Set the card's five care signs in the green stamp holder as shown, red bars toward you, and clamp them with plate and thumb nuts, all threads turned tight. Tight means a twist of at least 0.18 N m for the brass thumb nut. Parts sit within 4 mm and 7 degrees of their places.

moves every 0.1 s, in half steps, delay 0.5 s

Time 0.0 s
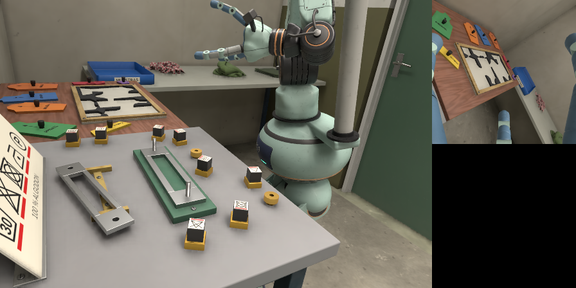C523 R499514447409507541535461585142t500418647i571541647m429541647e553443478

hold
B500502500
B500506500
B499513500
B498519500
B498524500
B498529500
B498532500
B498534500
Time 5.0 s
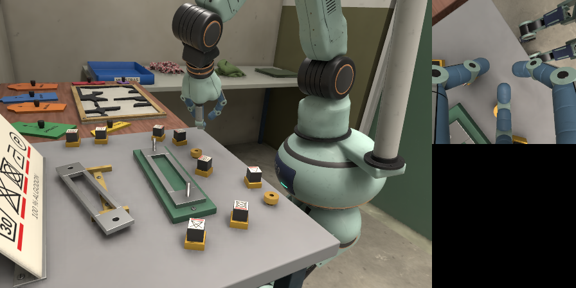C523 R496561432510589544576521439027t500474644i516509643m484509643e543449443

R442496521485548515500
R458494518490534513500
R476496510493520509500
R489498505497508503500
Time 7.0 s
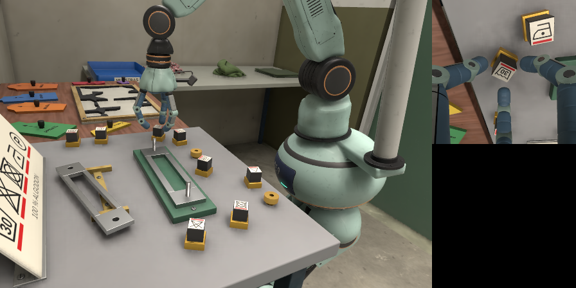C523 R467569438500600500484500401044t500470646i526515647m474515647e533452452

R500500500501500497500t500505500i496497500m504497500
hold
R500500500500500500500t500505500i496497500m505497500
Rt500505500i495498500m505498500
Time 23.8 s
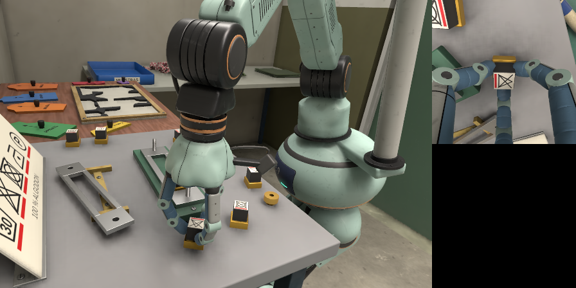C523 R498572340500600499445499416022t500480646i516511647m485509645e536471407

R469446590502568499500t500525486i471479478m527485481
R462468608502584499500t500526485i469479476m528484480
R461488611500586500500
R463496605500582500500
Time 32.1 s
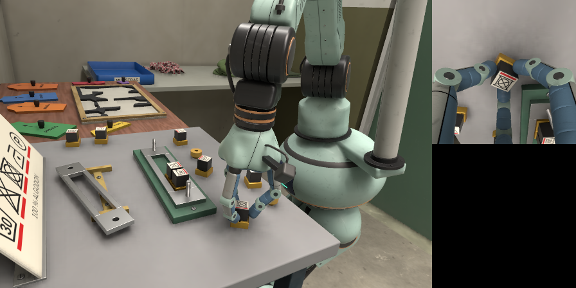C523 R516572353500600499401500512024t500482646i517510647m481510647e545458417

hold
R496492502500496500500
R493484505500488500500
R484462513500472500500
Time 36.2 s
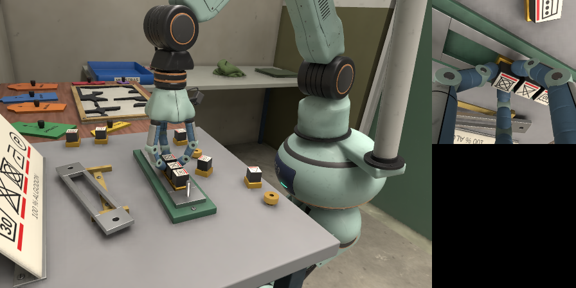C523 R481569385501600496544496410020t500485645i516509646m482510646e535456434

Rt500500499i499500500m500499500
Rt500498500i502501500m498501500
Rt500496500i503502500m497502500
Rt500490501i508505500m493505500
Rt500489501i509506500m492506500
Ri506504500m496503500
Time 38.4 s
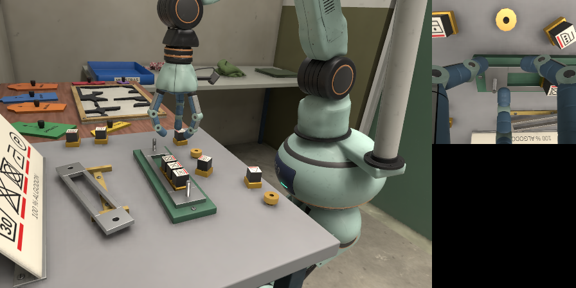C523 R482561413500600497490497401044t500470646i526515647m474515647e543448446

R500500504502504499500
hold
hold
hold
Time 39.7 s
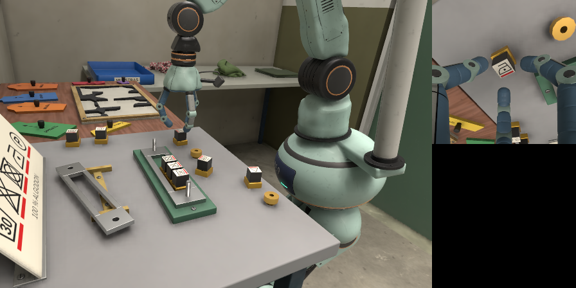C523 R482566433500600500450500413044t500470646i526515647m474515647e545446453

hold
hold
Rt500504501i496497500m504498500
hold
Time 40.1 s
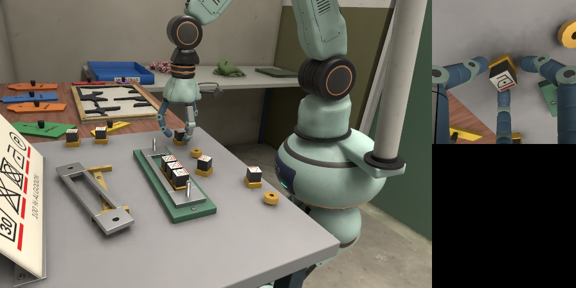C523 R482572434500600500450500413044t500470646i526515647m474515647e541448451

Rt500504500i495497500m504498500
Rt500506500i495497500m504497500
Ri495497500m504497500
Rt500505500i495497500m504497500
Rt500506500i495497500m501500500
Rt500501500i495497500
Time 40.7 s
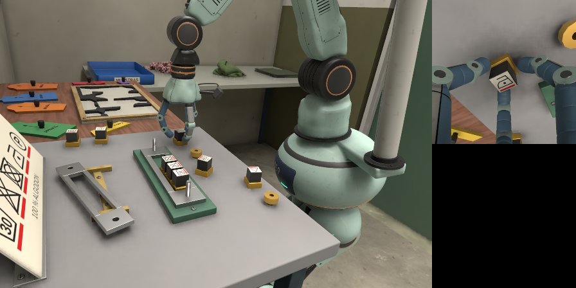C523 R482573433500600500450500413037t500474647i523513647m477513647e541448451

Ri497499499
Rt500511495i488493493m514491493
Rt500521489i478487485m525485485
Ri478487485m525485485
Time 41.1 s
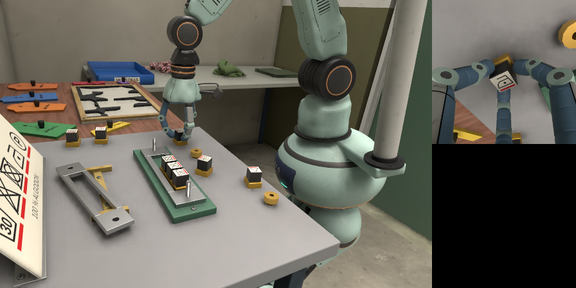C523 R482573434500600500450500413027t500479647i517510647m480511647e541448451

Rt500519490i479488487
Rm523484486
hold
hold
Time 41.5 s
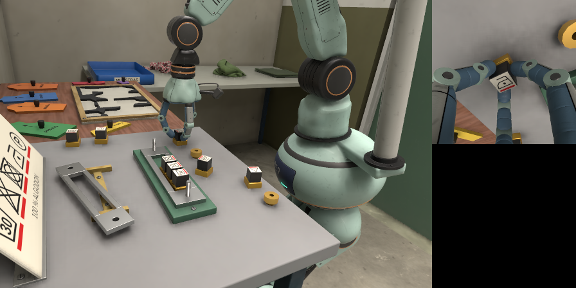C523 R482573433500600500450500413023t500481647i514508646m481511646e541448451

R499492498498504501500
R500480496498512501500
R499460487500530500500
R497442477502548499500
R495442469500568500500t500521489i477487484m525482483
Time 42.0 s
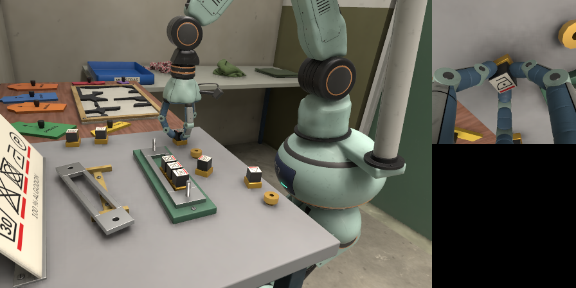C523 R482573433500600500450500413021t500482646i513508645m482512646e541448451

R497454462500582500500t500523487i474485482m528480480
R495474459500588500500t500526485i472484479m531479477
R495490459500592500500
R495500459500592500500
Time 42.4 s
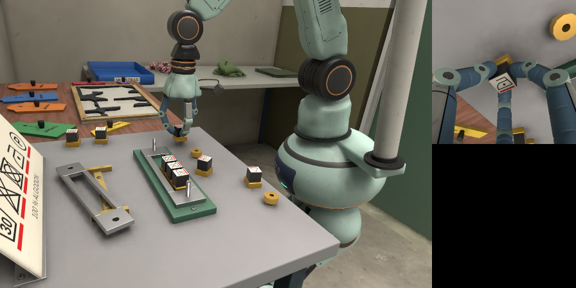C523 R482568432500600499440499420021t500482646i513508645m482511646e544447452

R496500460498588501500
R495500459498590501500
R495500459500590500500
R495500459499592498500
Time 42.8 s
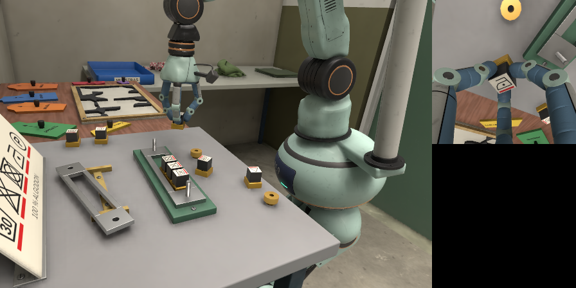C523 R481558425499600500407499464020t500482646i513508645m482511646e547446451

R496500460498590501500
R496498460498592501500
R496498460498590501500
R496500460500590500500
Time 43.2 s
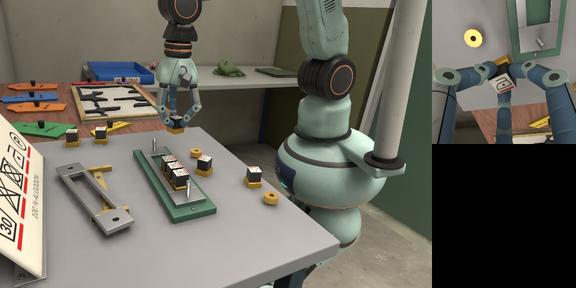C523 R480558416499600500405499530020t500482646i513508645m482511646e545447448

R495500459500592500500
R495508459500590500500
R496516460498586501500i473484480m530478477
R496526467498576501500
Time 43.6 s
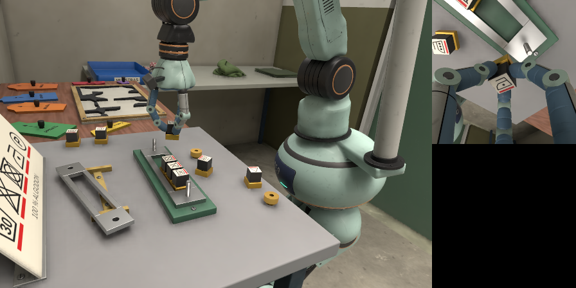C523 R479558407499600499445500584020t500482646i513508645m482511646e542449445

R498530475500560500500
R497522484500540500500
R498508490498520501500
R501500497498508501500
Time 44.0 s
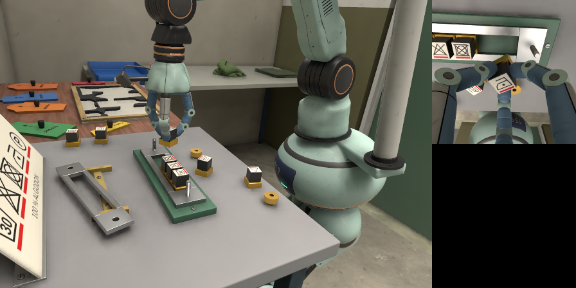C523 R478559398500600500509500600020t500482646i513508645m482511646e539451441

hold
hold
hold
hold
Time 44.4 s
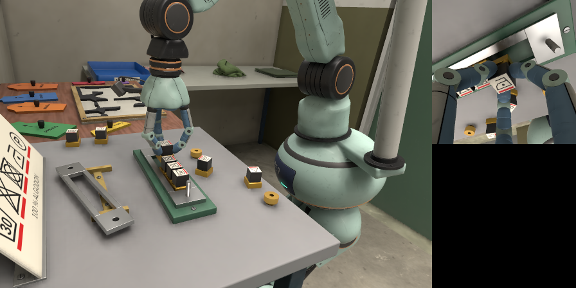C523 R477564392499600500551501586020t500482646i512507645m482511646e536454436

R500500500499500498500
R500502500497500497500t499526485i474484481
R498506501497498497500
R498508501497498497500
R498510501497500497500
R498512501497500499500
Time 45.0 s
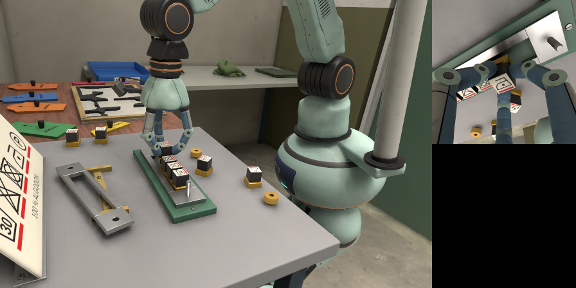C523 R477564392499600499554501584020t500482646i512507645m482511646e536454436

R500510500
R500510500t499526484i475485481m531478476
R502510499
R502508499
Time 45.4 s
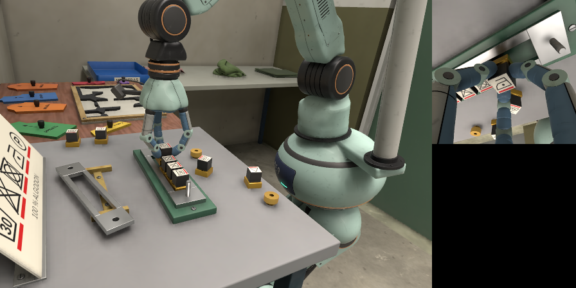C523 R477566392501600497554502584020t500482646i512507645m482511646e535455436

hold
hold
R499500498t499526485i475485482
Rt499526484
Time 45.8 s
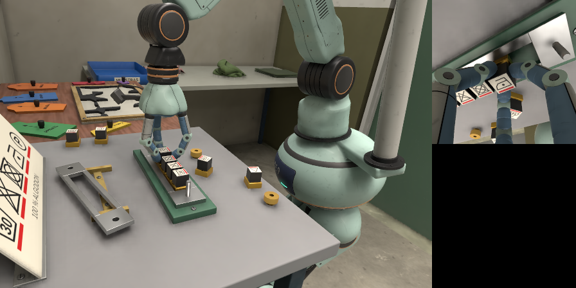C523 R477568392502600495554503584020t500482646i512507645m482511646e533456436

Rt499526484i476485482
Rt499526484
Rt499515493i486491492m519486489
Rt500501499i498499499m502498499
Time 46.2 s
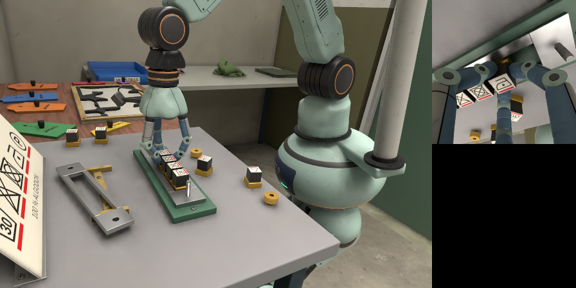C523 R477569392502600496554503584020t500482646i512508645m482511646e533456436

Rt500498500i501501500m499501500
Rt500497500i503502500m497502500
Rt500493500i509505500m494503500
Rt500492500i511506501m493503500
Rt500495500i508504501m497502500
Rm501500500
R500498500m502499500
R500490500
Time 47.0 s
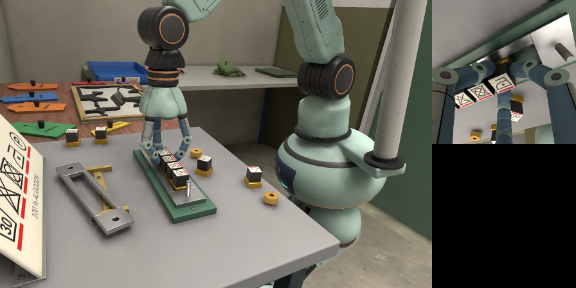C523 R477569392502600496554503584026t500479646i515509646m479512646e533456436

R501474502500498500500
R497452503500492500500
R492446506500478500500
R483458512501458502500
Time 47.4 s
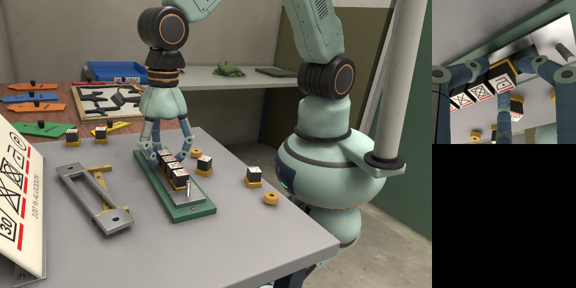C523 R477569391502600495554503584041t500472646i524514646m475515646e533456436

R474474516499438503500
R468488521499422503500
R466498523499414503500
R465500524500410504500
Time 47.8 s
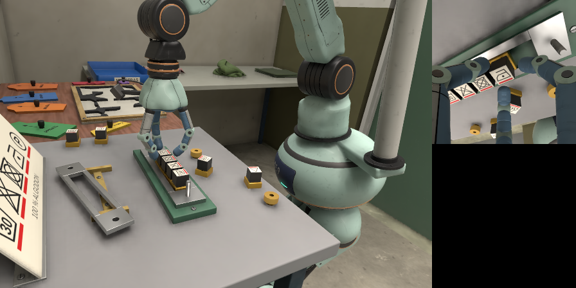C523 R477564392502600495551503586040t500472646i524514646m476514646e535454437

R463500525500410504500
R465502524500410504500
R465502524499408503500
R467500525501410502500
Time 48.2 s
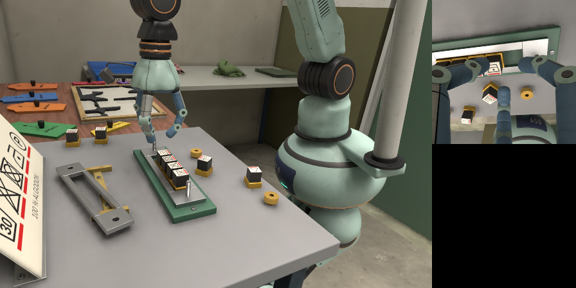C523 R472557395502600496511504599040t500472646i524514646m476514646e535454439

R465500526502410504500
R465500524500410504500
R465500524499410503500
R465500524501410502500
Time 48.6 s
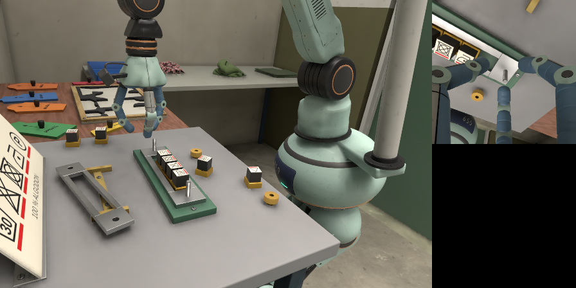C523 R464557400501600497446503584040t500472646i524514646m476514646e531456440

R465500524501408502500
R464500522499410503500
R465502524501410502500
R465500524501410502500
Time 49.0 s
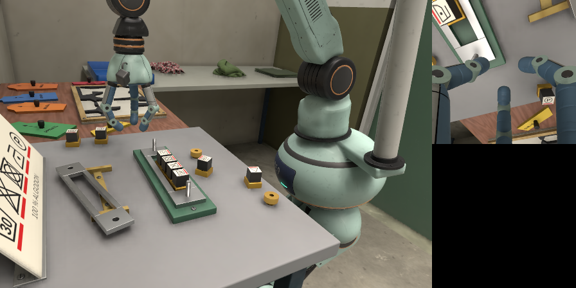C523 R457557406501600498405501532040t500472646i524514646m476514646e528458441

R466504523501410502500
R465510526501408502500
R465520524501408502500
R465530524501410502500
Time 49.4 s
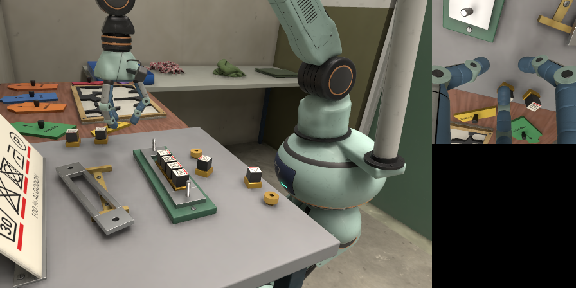C523 R449557411501600498406500466040t500472646i524514646m476514646e523461442

R468530521500418500500
R471516519500428500500
R480506515501448502500
R491502508501470502500
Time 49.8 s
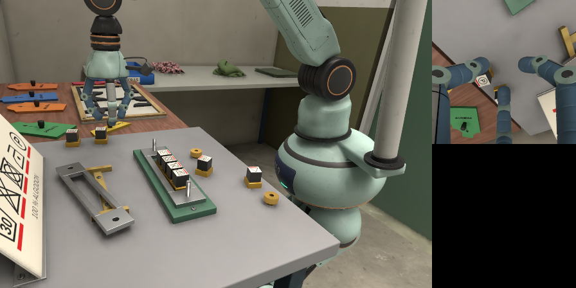C523 R442558416500600499448499415040t500472646i524514646m476514646e518465443

R494500502500486500500
hold
R500500500
hold
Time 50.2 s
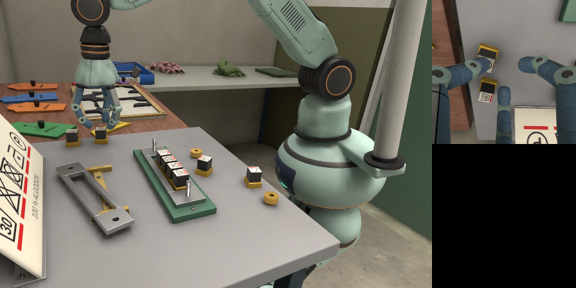C523 R434563421501600499506499400040t500472646i524514646m476514646e513471443

hold
hold
Rt500485500i493496501m507496501
hold
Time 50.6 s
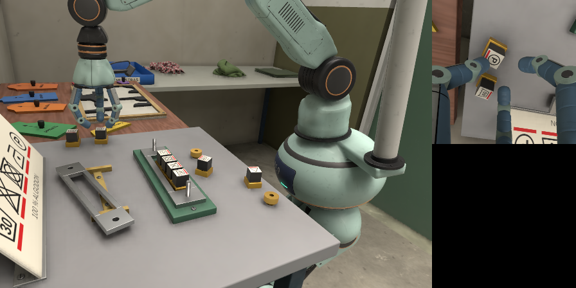C523 R433564422500600500521500402040t500472646i524514646m476514646e512472444

Ri493496501m507496501
Ri491495499m509495499
Ri492495499
hold
Rm503498500
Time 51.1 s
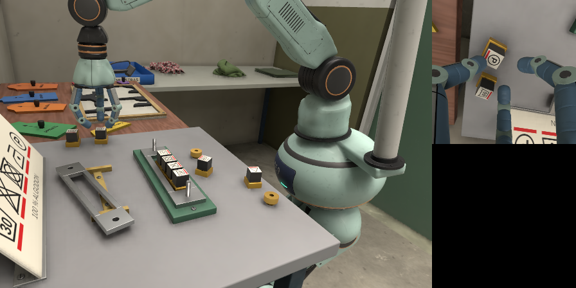C523 R433563422500600500521500402041t500464647i522512647m479512647e512472444

hold
hold
hold
R500506500
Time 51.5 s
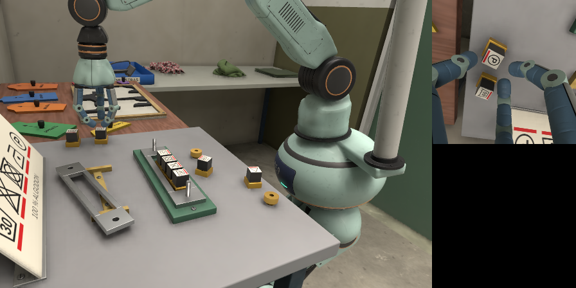C523 R433563422500600500521500402031t500457646i512507647m488507647e512472444

R500514500
R502530499501498502500
R502540499
R501534502500500500500
R499522503
R499512503
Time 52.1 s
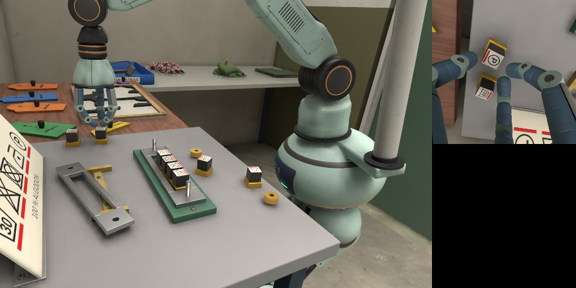C523 R433564422500600500521500402028t500457646i510506647m490506647e512472444

R499504503
hold
hold
hold
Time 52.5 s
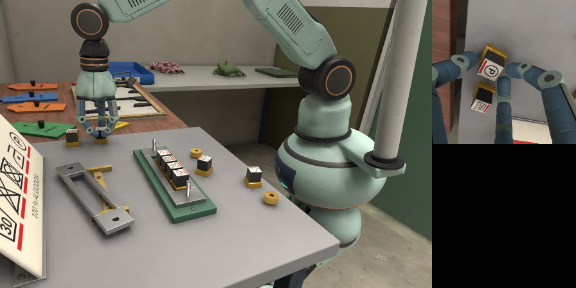C523 R433571422500600500521500402028t500457646i510506647m490506647e510474443

Rt500503502
hold
Rt500504501
Rt500507500
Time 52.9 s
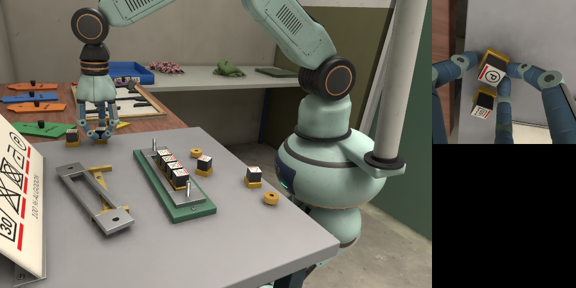C523 R433572423500600500521500402028t500457646i510506647m490506647e510474443

Rt500507500
Rt500507500
Rt500507500
Rt500507499
Rt500507499m499500499
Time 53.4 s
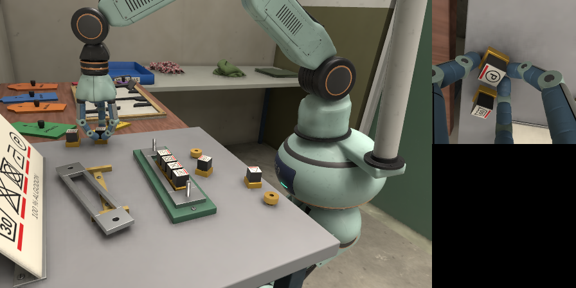C523 R433572423500600500521500402026t500461648i510506647m490506647e510474443

hold
Rm498498499
Ri500497499m499497499
Ri500495499m500495500
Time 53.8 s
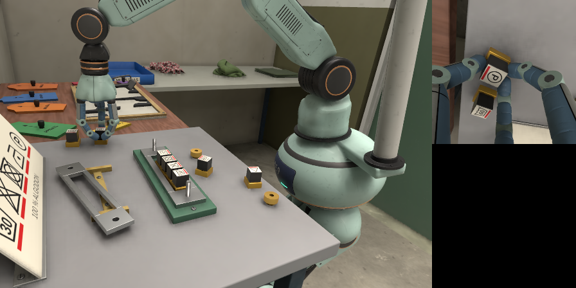C523 R433572423500600500521500402021t500468648i510506647m490506647e510474443

R506492498500504500500i500494499m501494500
R512482493500512500500
R532458479500530500500
R553438466500552500500
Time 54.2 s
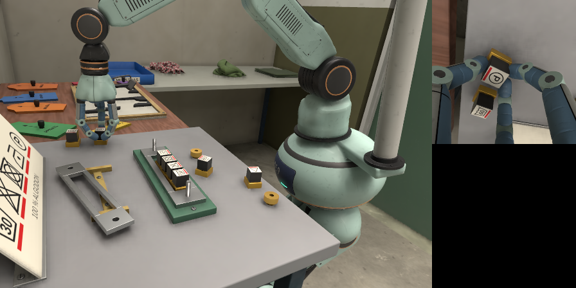C523 R433572423500600500521500402021t500470648i510508647m489507646e510474443

R573428451500570500500
R586434443500584500500
R593456438500590500500
R591480439499588498500
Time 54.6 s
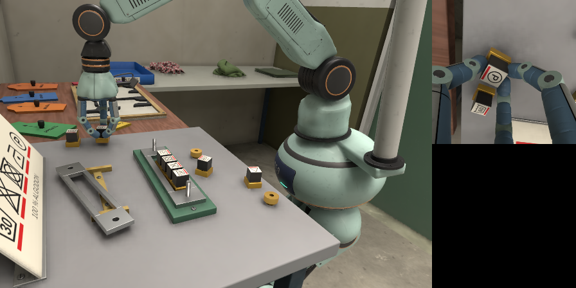C523 R435570422500600500514500401021t500469649i510506647m489506647e511473443

R585492444499584498500
R576500450499574498500
R556510463499556498500
R532520478499534498500
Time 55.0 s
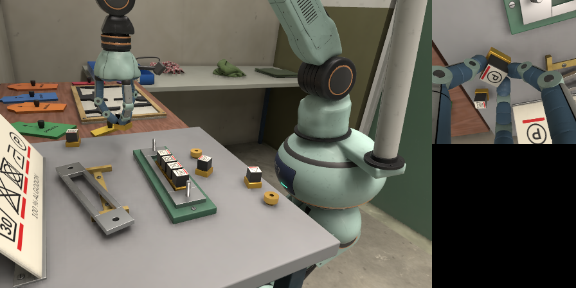C523 R451556411499600500461499408021t500469649i510506647m490505647e524461442

R513534490499516498500
R506544498
R502538499
R500522500500500500500
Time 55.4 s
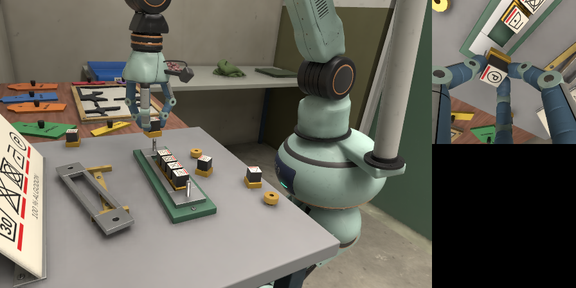C523 R469555399499600500417499445021t500469649i510506647m490505647e535454440

R500508500
hold
R500500500
hold
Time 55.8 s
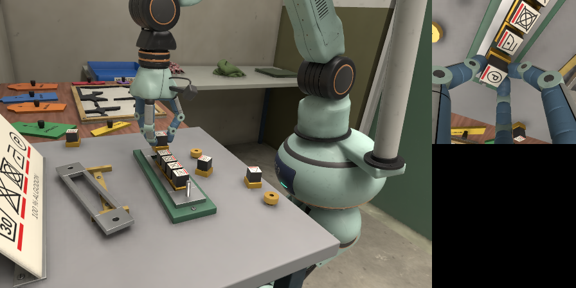C523 R472562397500600500411500454021t500469649i510506647m490505647e534455438

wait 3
R500500500502500499500
R499502498504498498500
R498504496503498497500
R499508498
R498510501502500499500
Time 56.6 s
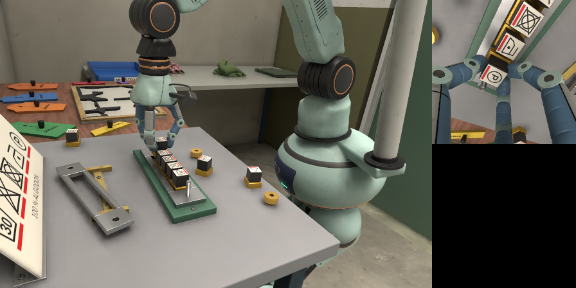C523 R472565397500600500411500454021t500469649i510506647m490505647e533456437

R500510500
R499510498
R500510500
R500508500
